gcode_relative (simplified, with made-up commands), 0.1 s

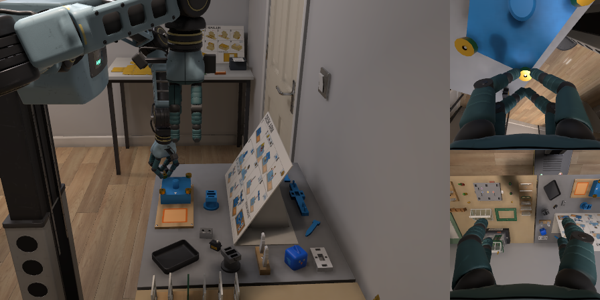R 343 -338 1291, 0 0 -100, 0 100 0, 112, tips 19 -66 131, 19 66 131, -19 66 131, -19 -66 131. L 240 250 867, -8 15 -99, -87 -49 0, 12, tips 19 15 130, 19 -14 130, -19 -4 130, -19 6 130. Base. Camera 361 -1054 1572, 7 90 -43, 100 -7 2

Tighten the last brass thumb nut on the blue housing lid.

T1 G91 G1 X-0.1 Y-0.4 Z-0.1
T2 G91 G1 X1.5 Y0.5 Z-0.4 A0.0 B0.0 C-4.1 S0.0
